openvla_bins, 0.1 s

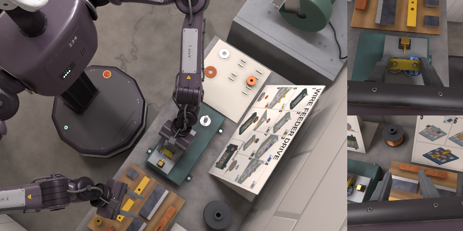R -118 284 1149, 69 37 63, -30 93 -22, 47. L -23 134 1320, -35 68 65, -82 -55 13, 53. Base. Camera 1401, 0 -23 -97

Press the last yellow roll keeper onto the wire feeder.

128 128 128 128 128 128 108 128 128 128 128 128 128 95 128 128 128
